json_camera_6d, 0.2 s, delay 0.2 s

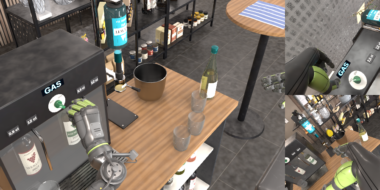R 363 -8 837, -91 38 20, -5 -56 83, 96, tips 15 -12 123, 21 106 124, 4 106 125, -13 107 122, -28 104 102. L -194 46 860, -73 -25 64, -14 97 22, 18, tips 15 -24 124, 15 -70 125, 6 -44 74, -10 -40 66, -21 -39 59. Camera 1944, 0 -76 -65
{"right": {"position": [0.363, -0.008, 0.837], "rotation": [-0.421, -0.739, -0.526, -0.054, -0.559, 0.827], "gripper": 0.096, "thumb": [0.015, -0.012, 0.123], "index": [0.021, 0.106, 0.124], "middle": [0.004, 0.106, 0.125], "ring": [-0.013, 0.107, 0.122], "little": [-0.028, 0.104, 0.102]}, "left": {"position": [-0.194, 0.046, 0.860], "rotation": [0.672, -0.071, 0.737, -0.139, 0.966, 0.219], "gripper": 0.018, "thumb": [0.015, -0.024, 0.124], "index": [0.015, -0.070, 0.125], "middle": [0.006, -0.044, 0.074], "ring": [-0.010, -0.040, 0.066], "little": [-0.021, -0.039, 0.059]}}

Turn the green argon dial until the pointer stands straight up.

{"right": {"position": [0.362, -0.009, 0.837], "rotation": [-0.420, -0.739, -0.527, -0.054, -0.559, 0.827], "gripper": 0.096, "thumb": [0.015, -0.012, 0.123], "index": [0.021, 0.106, 0.124], "middle": [0.004, 0.106, 0.125], "ring": [-0.013, 0.107, 0.122], "little": [-0.028, 0.104, 0.102]}, "left": {"position": [-0.217, 0.055, 0.921], "rotation": [0.476, 0.178, 0.861, -0.439, 0.897, 0.058], "gripper": 0.019, "thumb": [0.015, -0.023, 0.124], "index": [0.015, -0.071, 0.125], "middle": [0.006, -0.044, 0.074], "ring": [-0.010, -0.040, 0.066], "little": [-0.021, -0.039, 0.059]}}
